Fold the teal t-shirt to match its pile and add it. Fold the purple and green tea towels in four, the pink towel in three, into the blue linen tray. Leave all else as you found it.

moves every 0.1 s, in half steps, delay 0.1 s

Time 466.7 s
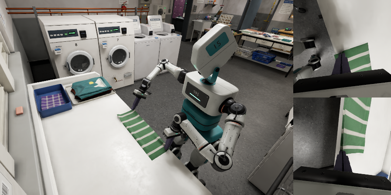C534 R482719515461582459431444454010e551644601 L547719417482598493414481453008e605671364

R504494503 L507498505505500493500
L506498503
hold
hold
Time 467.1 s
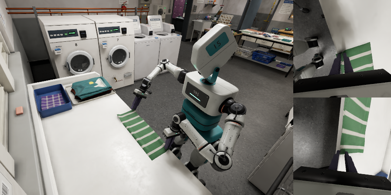C534 R482718515461582459431444454022e552644602 L549719418486599496413485453013e604671364

hold
hold
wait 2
R507494505502502498500 L509500507500502498500
R513486508503502494504 L520500515501506494503
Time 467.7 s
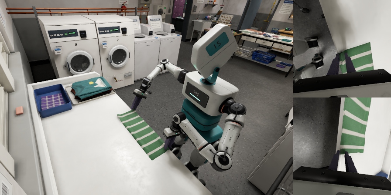C534 R483718516461582459431444454022e552644602 L549719418486599496413486453022e604671364

R515476510503504492500 L529500520501508492500
R515470510504506488509 L531498523503510490504
R507466505504512484500 L526494518503512490500
R500466500507520481505 L516488512501512490500
